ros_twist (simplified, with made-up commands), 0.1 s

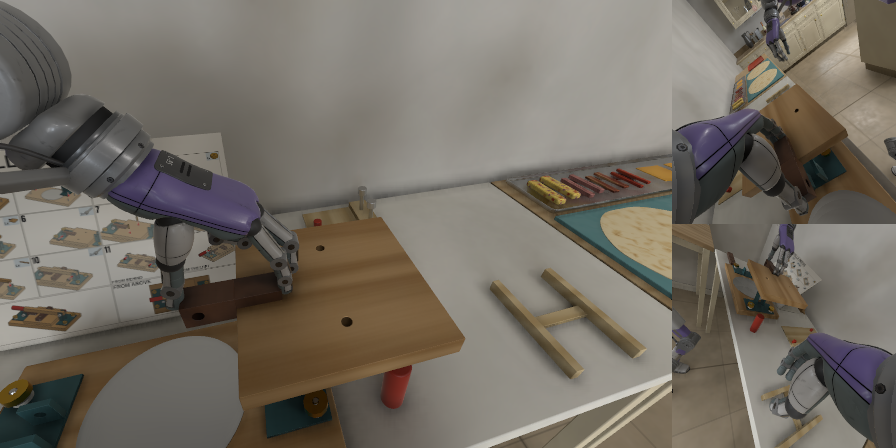R 442 -301 202, 0 0 -100, 26 97 0, 36, tips 15 21 124, 24 72 126, 6 72 125, -10 40 66. L 351 172 219, 0 1 -100, -50 87 1, 88, tips 16 6 125, 23 -97 125, 6 -97 126, -10 -43 56. Base. Camera 179 22 446, 78 20 -59, 25 -97 0

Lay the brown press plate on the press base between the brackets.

right_twist: {linear: {x: 0.000, y: 0.000, z: 0.000}, angular: {x: 0.00, y: 0.00, z: 0.00}}
right_gripper: {position: 0.036}
right_thumb: {thumb_x: 0.000, thumb_y: 0.000, thumb_z: 0.000}
right_index: {index_x: 0.000, index_y: 0.000, index_z: 0.000}
right_middle: {middle_x: 0.000, middle_y: 0.000, middle_z: 0.000}
right_ring: {ring_x: 0.000, ring_y: 0.000, ring_z: 0.000}
left_twist: {linear: {x: -0.097, y: 0.179, z: -0.010}, angular: {x: 0.00, y: 0.00, z: 0.00}}
left_gripper: {position: 0.073}
left_thumb: {thumb_x: 0.000, thumb_y: 0.000, thumb_z: 0.000}
left_index: {index_x: 0.000, index_y: 0.000, index_z: 0.000}
left_middle: {middle_x: 0.000, middle_y: 0.000, middle_z: 0.000}
left_ring: {ring_x: 0.000, ring_y: 0.000, ring_z: 0.000}
cmd_vel: {linear: {x: 0.000, y: 0.000}, angular: {z: 0.00}}
